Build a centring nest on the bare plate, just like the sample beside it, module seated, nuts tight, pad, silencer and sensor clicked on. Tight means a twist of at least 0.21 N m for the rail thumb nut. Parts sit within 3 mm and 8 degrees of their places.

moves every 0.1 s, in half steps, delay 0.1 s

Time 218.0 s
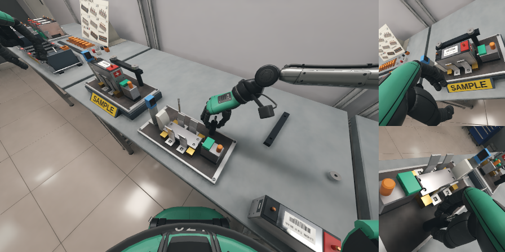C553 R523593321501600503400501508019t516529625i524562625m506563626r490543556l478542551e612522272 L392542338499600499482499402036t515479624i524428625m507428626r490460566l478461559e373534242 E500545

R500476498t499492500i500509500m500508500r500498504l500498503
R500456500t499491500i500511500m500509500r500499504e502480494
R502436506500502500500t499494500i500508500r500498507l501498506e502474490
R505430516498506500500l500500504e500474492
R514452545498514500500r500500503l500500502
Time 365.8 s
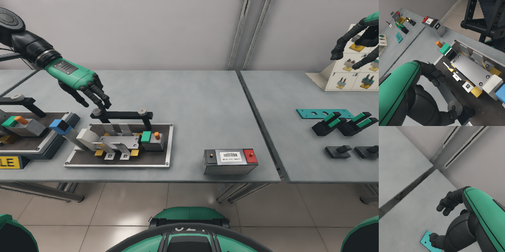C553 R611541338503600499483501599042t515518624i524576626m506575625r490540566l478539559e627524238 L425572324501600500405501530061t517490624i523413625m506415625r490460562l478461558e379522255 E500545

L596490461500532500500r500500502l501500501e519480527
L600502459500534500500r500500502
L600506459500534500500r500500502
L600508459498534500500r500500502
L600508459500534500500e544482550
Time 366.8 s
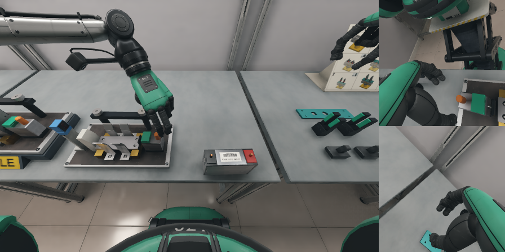C552 R611541338503600499483501599042t515518624i524576626m506575625r490540566l478539559e627524238 L479573305499600500442499581066t515493624i524413625m506413625r490460566l479461559e399512279 E500545

L600508459500534498500e588498548
L600508459500534498500e596502543
L600508457500534498500e602504537
L598510457500534500500e606506529
L596508459502534500500e605528525
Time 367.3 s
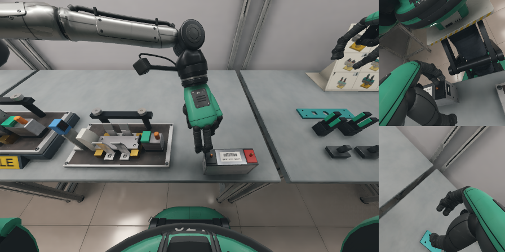C553 R611541338503600499483501599042t515518624i524576626m506575625r490540566l478539559e627524238 L507575295499600500471500596066t515493624i524413625m506413625r490460566l479461559e424511293 E500545

L590510462500530498500e599550521
L579508468500526498500e589546512
L561504475502522498500e572522501
L543504480502516500500e554508495
L523500489
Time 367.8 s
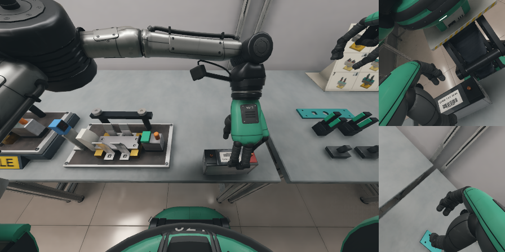C553 R611541338502600499483501599042t515518624i524576626m506575625r490540566l478539559e627524238 L528578287499600500496500600066t515493624i524413625m506413625r490460566l479461559e449520298 E500545

hold
hold
hold
hold
hold
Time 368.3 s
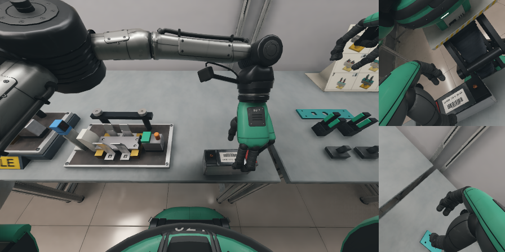C553 R611542338502600499483501599042t515518624i524576626m506575625r490540566l478539559e627524238 L530578286499600501498499600066t515493624i524413625m506413625r490460566l479461559e453520298 E500545

hold
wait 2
L498516500500502498500
L498534502
L498544502
L500546502e506518502
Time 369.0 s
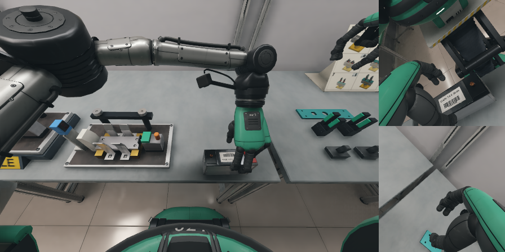C552 R611542339502600499483501599042t515518624i524576626m506575625r490540566l478539559e627524238 L530583287500600501498499600066t515493624i524413625m506413625r490460566l479461559e453522298 E500545

L500544502e508516502
L500536500e504514502
L500520498
L500504500
hold
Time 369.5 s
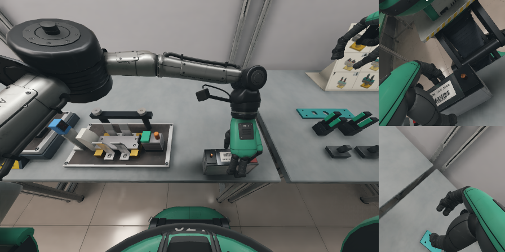C553 R611541338502600499483501599042t515518624i524576626m506575625r490540566l478539559e627524237 L530591287500600500499500600066t515493624i524413625m506413625r490460566l479461559e454526298 E500545

hold
Lt500496500i500503500m500503500
Lt500494500i500505500m500505500
Lt500494500i500505500m500505500
Lt500495500i500505500m500505500
Lt500495500i500505500m500505500
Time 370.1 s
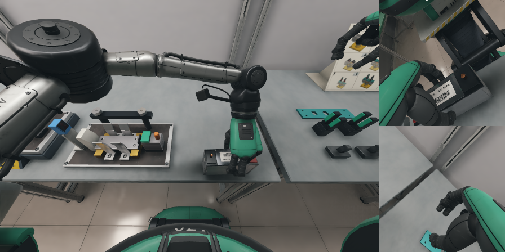C553 R611541338502600499483501599042t515518624i524576626m506575625r490540566l478539559e627524238 L530591287500600501499499600056t515488624i524417625m506417625r490460566l479461559e454526298 E500545

Li500505500m500505500
Lt499496500i500505500m500505500
Lt500493500i499504500m500503500
Lt501476495i499511498m500510497r500500497l500499498
Lt503462488i498519496m499517494l500500497
Lt504459486i498521495m499520493r500500497
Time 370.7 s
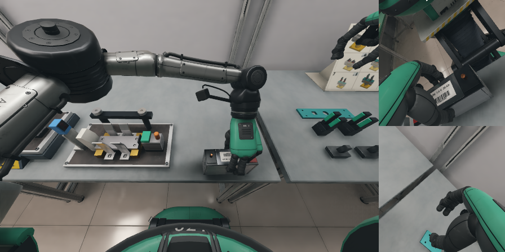C553 R611541338502600499483501599042t515518624i524576626m506575625r490540566l478539559e627524238 L530591287500600501499499600047t515484624i524421626m506421625r490460565l479461559e454526298 E500545

Lt504458486i498523495m499522494r500500497l501500498
Lr500500497l501499498
Lt504459485m500522493r500500497l501499498
Lr500500497l500500498
L500496500
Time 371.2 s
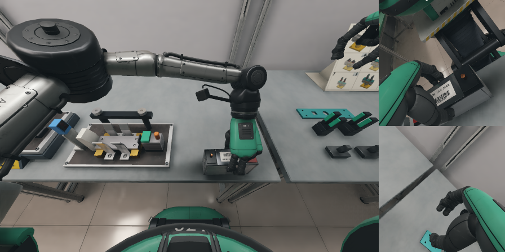C553 R611541338502600499483501599042t515518624i524576626m506575625r490540566l478539559e627524238 L530591287500600501499499600045t515483624i524422625m506422625r490460560l479460554e454526298 E500545

L500480498r500499497l500500498
L500458498
L500432498
L498410498t504458485r499499499l500499499e496458494
L500408498e498460494
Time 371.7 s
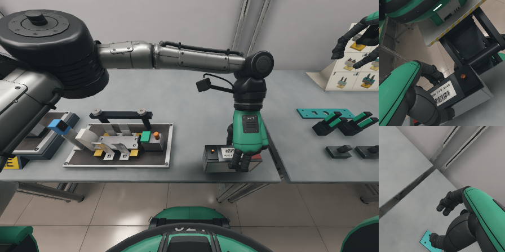C553 R611541338502600499483501599042t515518624i524576626m506575625r490540566l478539559e627524237 L530582286500600501499499600046t515483624i524422625m507422625r491459557l479460552e453523298 E500545

L500418498e500466494
L498438498r500498499l500499499e500478496
L500450500e500476494
L500472498e500486496
Le504492498
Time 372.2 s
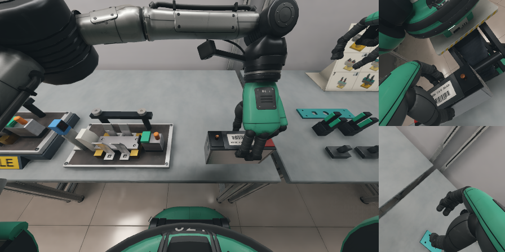C553 R611541338502600499483501599042t515518624i524576626m506575625r490540566l478539559e627524237 L530567287500600501498499600046t515483624i524422625m507422625r490457556l478458551e452516297 E500545

hold
hold
hold
hold
L498492498
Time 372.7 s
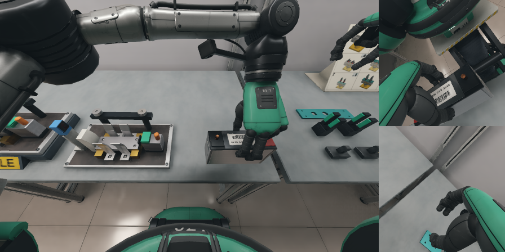C553 R611542338502600499483501599042t515518624i524576626m506575625r490540566l478539559e627524237 L530567287500600501499499600046t515483624i524422625m507422625r490457556l478458551e452516297 E500545

hold
L498492498
hold
hold
L478488503
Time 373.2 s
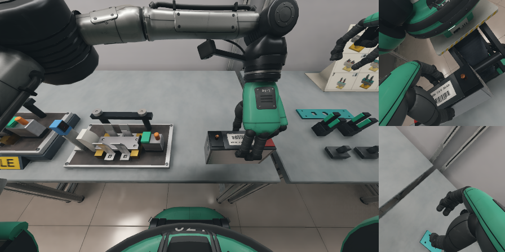C553 R611542338502600499483501599042t515518624i524576626m506575625r490540566l478539559e627524237 L530567287500600501499499600046t515483624i524422625m507422625r490457556l478458551e452516297 E500545

L456486508e458496504
L433484513500502500500e440492503
L417482518e426492500
L407480521e414492494
L401480523e409494488
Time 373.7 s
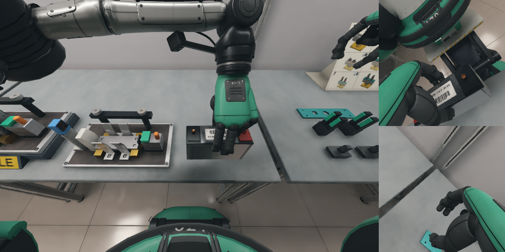C553 R611541338502600499483501599042t515518624i524576626m506575625r490540566l478539559e627524237 L517565289500600501499499600045t515483624i524422625m507422625r490457556l478458551e439514296 E500545

L397480521500500500500e409494482
L397480523500502500500e409500476
L397480523e415502472
L397478523e420500468
L397480523e426500464
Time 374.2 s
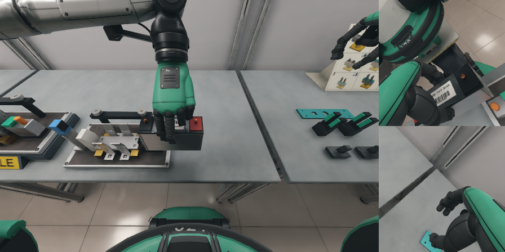C553 R611541338502600499483501599042t515518624i524576626m506575625r490540566l478539559e627524237 L486562295501600501500499600045t515483624i524422625m507422625r490457556l478458551e415515290 E500545

L399480523t505458485e430504461
L399478523e436504459
L399478523500502500500e440506457
L399478523e446506457
L399482523e454500456
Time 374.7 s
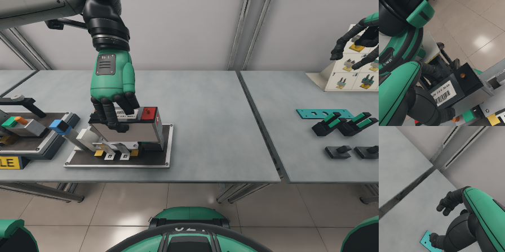C553 R611541338502600499483501599042t515518624i524576626m506575625r490540566l478539559e627524237 L459558300502600501501499600045t516483625i524422625m507422625r490457556l478458551e397517278 E500545

L409488520e464484458
L423500518e472474459
L450512510e485480475
L478522503e492502490
L494512500e498502498
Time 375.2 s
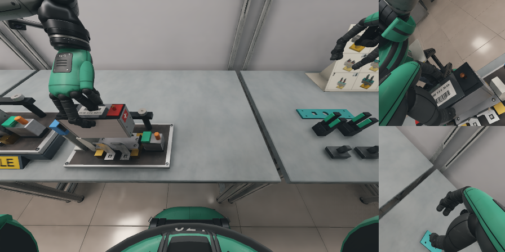C553 R611541338503600499483501599042t515518624i524576626m506575625r490540566l478539559e628524238 L439561304502600500501500600045t517483625i524422625m507423625r490457556l478458551e388515268 E500545

hold
hold
hold
hold
hold
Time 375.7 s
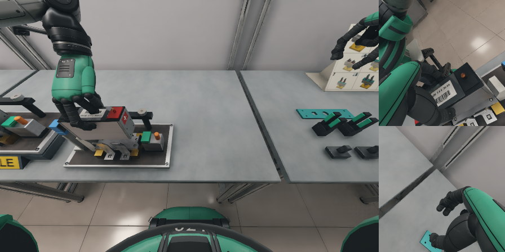C553 R611541338503600499483501599042t515518624i524576626m506575625r490540566l478539559e627524237 L438562304502600500501500600045t517483625i524422625m507423625r490457556l478458551e387515267 E500545

L502490498
hold
L502488498
hold
Lt502458484
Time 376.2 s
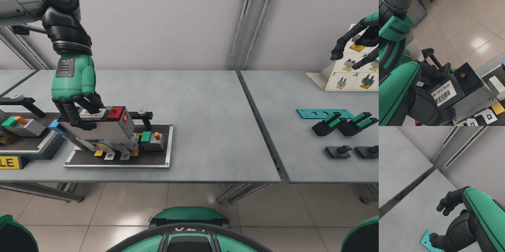C553 R611541338503600499483501599042t515518624i524576626m506575625r490540566l478539559e627524237 L438562304502600500501500600045t517483625i524422625m507423625r490457556l478458551e387515267 E500545

hold
L502492500500502498500
L502494502500506498500
L502500500500506498500
L498510498
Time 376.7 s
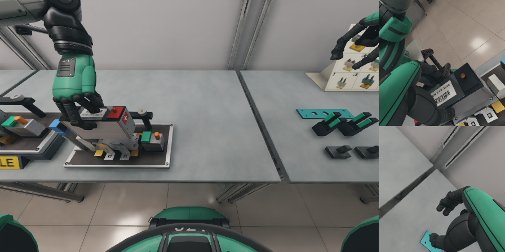C553 R611541338503600499483501599042t515518624i524576626m506575625r490540566l478539559e627524237 L439563304503600500504500600045t516483624i524422625m507422625r490457556l478458551e388515268 E500545

L496518498
L498520498
L502518498
L502520498
L502520498
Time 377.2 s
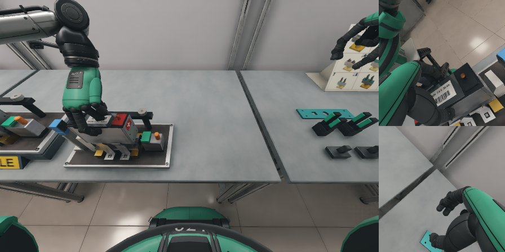C553 R611541338503600499483501599042t515518624i524576626m506575625r490540566l478539559e628524237 L438570304503600500504500600045t516483624i524422625m507422625r490457556l478458551e387518268 E500545

L500520498e500502500
L500516498e502498502
L502512498
L504510498
L502510498
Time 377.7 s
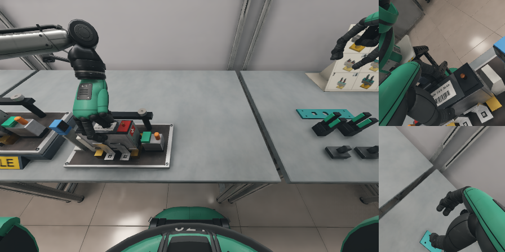C553 R611541338503600499483501599042t515518624i524576626m506575625r490540566l478539559e627524237 L438577304503600500504500600045t516483624i524422625m507422625r490457556l478458551e387519269 E500545

L502504500
hold
hold
hold
L502506498t502467491i499517497m499516495
Lt500489498i500506499m500506499
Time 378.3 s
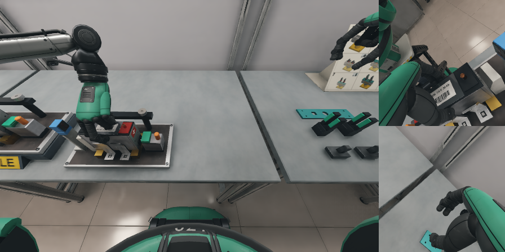C553 R611541338503600499483501599042t515518624i524576626m506575625r490540566l478539559e627524238 L439579305503600500504500600045t516483624i524422625m507422625r490457556l478458551e387520269 E500545

Lt500501500i500499500m500499500
L500504500t500501500i499498500
Lt500501500i499498500m500498500
Lt500501500i500498500m500498500
Lt500505500i500495500m500495500r500501501l500501501
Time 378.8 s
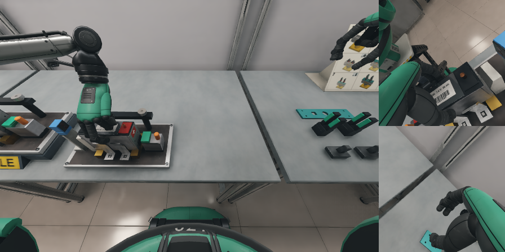C553 R611541338502600499483501599042t515518624i524576626m506575625r490540566l478539559e627524238 L439579304503600500504500600051t516486624i524420625m507420625r490457556l478458551e387520269 E500545

Lt499509500i500492500m500491500r500501502
Lt499506500i500494500m500494500r500502506l500501504
Li500499500m500499500r500501504
L500496500t500499500i500502500l501501506
L496482502r500502503
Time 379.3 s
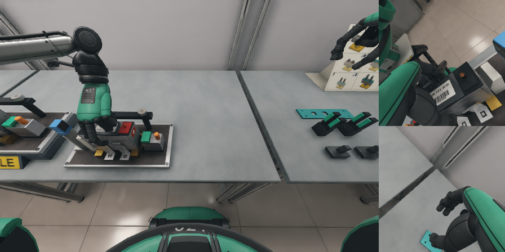C553 R611541338502600499483501599042t515518624i524576626m506575625r490540566l478539559e627524238 L439579304503600500504500600065t515493624i524413625m507413625r490459561l478460555e387520269 E500545

L492462504t500499500r500502504l501501504
L490444506l500500502
L488430509r500500502l500500501e502476494
L486420511r500499501e508458494
L485414511r500499501e513428483
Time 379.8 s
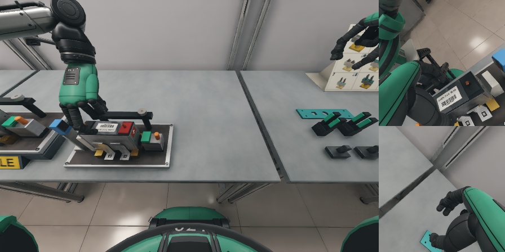C553 R611541338502600499483501599042t515518624i524576626m506575625r490540566l478539559e627524238 L436565306503600500504499600063t515492624i524414625m507414625r490461565l479461559e387517268 E500545

L486420509e523410479
L490430508e531412478
L492446506e529432483
L492462504e523450485
L494480502e514472491
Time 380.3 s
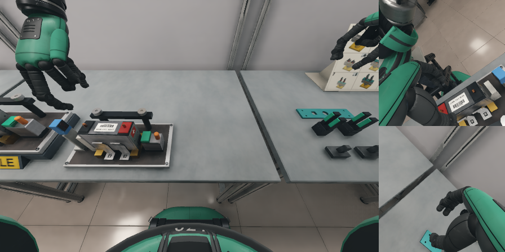C553 R611541338502600499483501599042t515518624i524576626m506575625r490540566l478539559e627524238 L433547308503600500504500600063t515492624i524414625m507414625r490460566l479461559e393497264 E500545

Le506490498
L500500500
hold
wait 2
L500500500
L500502500
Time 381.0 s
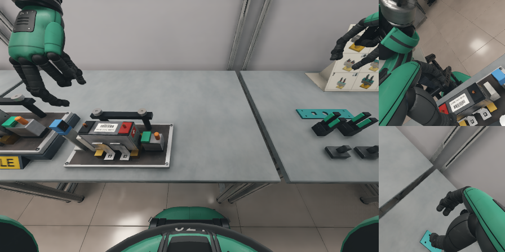C553 R611541338502600499483501599042t515518624i524576626m506575625r490540566l478539559e627524238 L432546309503600500504500600063t515492624i524414625m507414625r490460566l479461559e395493263 E500545

hold
hold
hold
hold
hold
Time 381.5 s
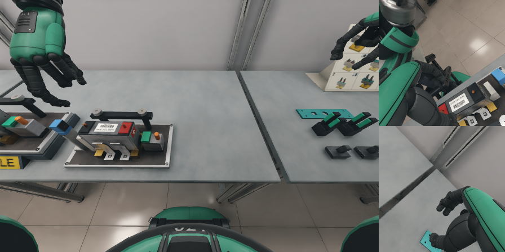C553 R611541338502600499483501599042t515518624i524576626m506575625r490540566l478539559e627524238 L432546309503600500504500600063t515492624i524414625m507414625r490460566l479461559e395493263 E500545

hold
hold
hold
hold
hold
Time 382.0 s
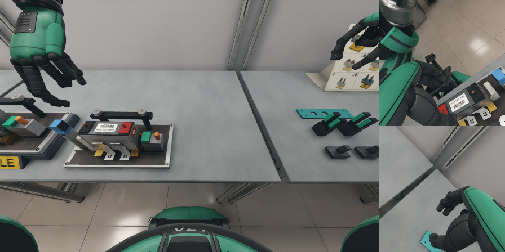C553 R611541338502600499483501599042t515518624i524576626m506575625r490540566l478539559e627524238 L432546309503600500504500600063t515492624i524414625m507414625r490460566l479461559e395493263 E500545

done
